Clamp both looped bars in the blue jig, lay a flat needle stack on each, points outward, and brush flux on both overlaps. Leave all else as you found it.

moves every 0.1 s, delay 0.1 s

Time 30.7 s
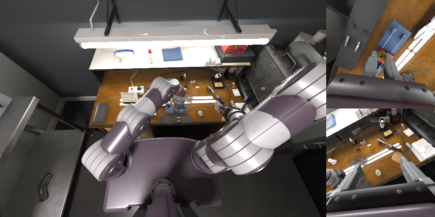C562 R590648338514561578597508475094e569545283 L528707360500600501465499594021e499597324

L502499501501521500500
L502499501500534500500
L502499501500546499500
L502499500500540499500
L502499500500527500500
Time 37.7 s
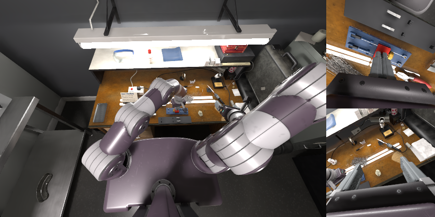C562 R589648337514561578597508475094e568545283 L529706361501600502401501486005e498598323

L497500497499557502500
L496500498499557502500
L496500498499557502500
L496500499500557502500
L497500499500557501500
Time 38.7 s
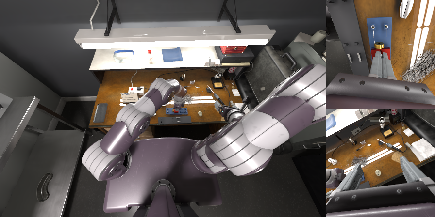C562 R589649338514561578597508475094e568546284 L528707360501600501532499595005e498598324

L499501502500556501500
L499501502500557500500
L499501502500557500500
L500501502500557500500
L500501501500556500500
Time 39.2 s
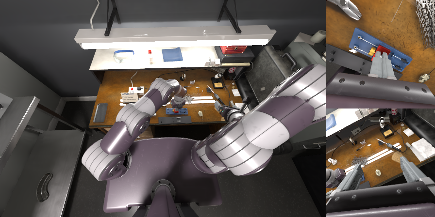C562 R589649338514561578597508475094e569546283 L528707360500600501598500522005e498599324

L500501501500553500500
L500501501500534500500
L499501500501514500500
hold
hold
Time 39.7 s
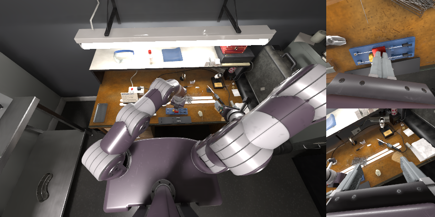C562 R589649338514561578597508475094e569546283 L528707361501600501592500462005e498599324

L499500500500499501526
L499499500500496500500
L500499500501477500500
L499498499501456500500
L499499499501446500500
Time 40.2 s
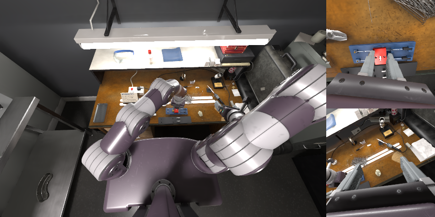C562 R589649338514561578597508475094e569546283 L528707361500600502598500483031e498599323

L499499499501444499500
L499499499501443499500
L500499499500443499500
L500499499500444500500
L499499499501444500500
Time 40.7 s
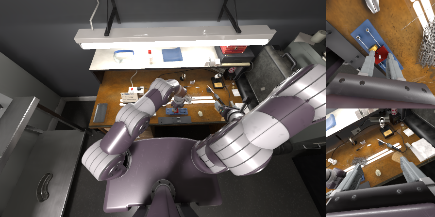C562 R589649338514561578597508475094e569546283 L528707360500600501566499575031e498599323

L499499499501444500500
L499499499501444499500
L499499499501444499500
L499499499500443499500
L500499499500444499500
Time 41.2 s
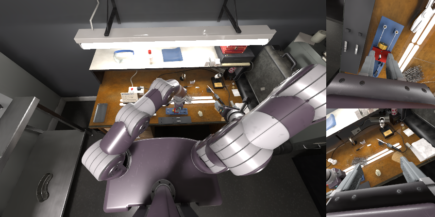C562 R589649338514561578597508475094e569546283 L528707360500600502471498596031e498599323

L499499499500444500500
L499499499501444500500
L499499499501443500500
L499499499501443499500
L499499500501443499500
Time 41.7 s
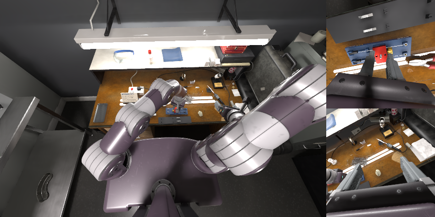C562 R589649338514561578597508475094e569546283 L528707360500600501403499525031e498599323

L499499500501444499500
L500499499500444499500
L500499499501444499500
L499499499501443500500
L499499499501444500500
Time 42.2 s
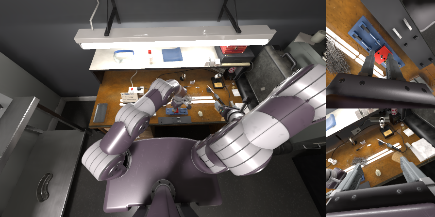C562 R589649338514561578597508475094e569546283 L528707361500600502428501431031e498599323

L499499499501444499500
L499499499501443499500
L499499499501444499500
L500499499501444499500
L500499499500447499500
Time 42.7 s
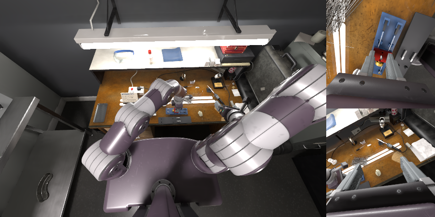C562 R589649338514561578597508475094e569546283 L528707361500600502521502402031e498599323

L499499499500466500500
L499499499500487500500
L499499499
L499499499500500500470
hold
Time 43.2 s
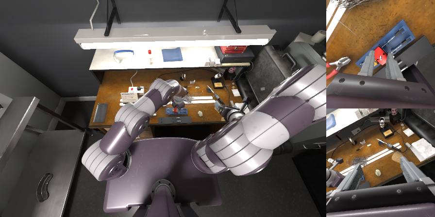C562 R589649338514561578597508475094e569546283 L528707360500600501559501419029e498599323

hold
L499499500
L499499500501504500500
L499499500500523500500
L499499500500544500500
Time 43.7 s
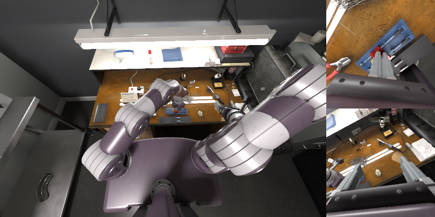C562 R589649338514561578597508475094e569546283 L528707360500600501554501416005e498599323

L499499500500554500500
L499500500500556501500
L498500501500557501500
L499500501500557500500
L499500501500557500500
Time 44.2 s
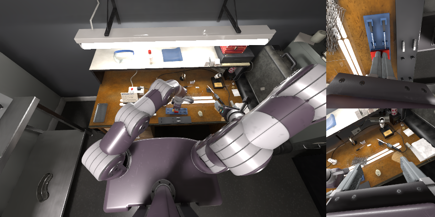C562 R589649338514561578597508475094e569546284 L528707360500600501462501408005e498599323

L499500501500557500500
L500500501500557500500
L500500501500557500500
L500500501500557501500
L500500501500557501500
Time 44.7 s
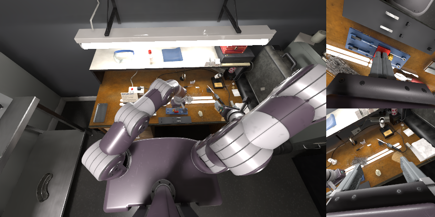C562 R589649338514561578597508475094e569546283 L528707360501600501401501484005e498599323

L500500501499557501500
L500500500499557501500
L500500500500557501500
L500500499500557500500
L499500499500556500500
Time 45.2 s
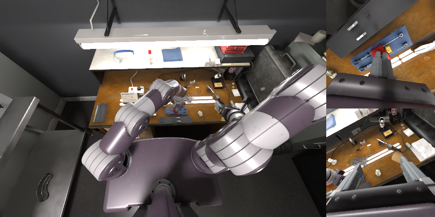C562 R589649338514561578597508475094e569546283 L528707361500600501435499576005e498600323

L499500499500556501500
L498501500500557501500
L498501500500557501500
L498501501500556500500
L499500501500556500500
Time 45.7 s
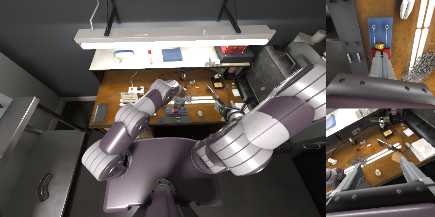C562 R589649338514561578597508475094e569546284 L528707361500600501531499595005e498600323

L499501501500556500500
L500501501500556500500
L500500501500557500500
L500500501500557500500
L500500501500556501500
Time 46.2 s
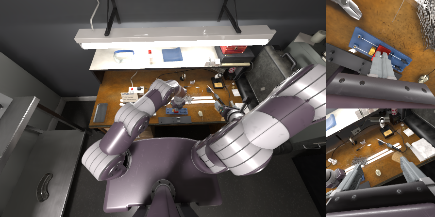C562 R589649338514561578597508475094e569546283 L528708360501600501597499524005e498600323

L500500501500553501500
L500500501500534500500
L500500500500513500500
hold
hold
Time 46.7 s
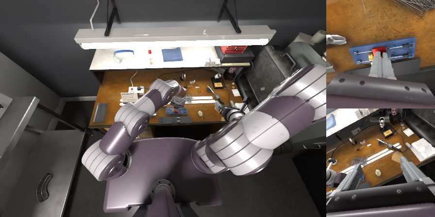C562 R589649338514561578597508475094e569546283 L528708361500600501593500464005e498600323

L500499500500500500526
L500499500500496500500
L500499500501477500500
L499498499501456500500
L499498498501445499500
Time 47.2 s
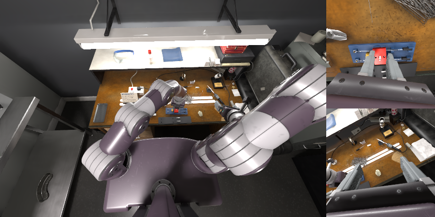C562 R589649338514561578597508475094e569546283 L528708361500600501599500485030e498600323

L499499499501443499500
L499499499501443500500
L499499499500443500500
L500500499500443499500
L499499499501443499500
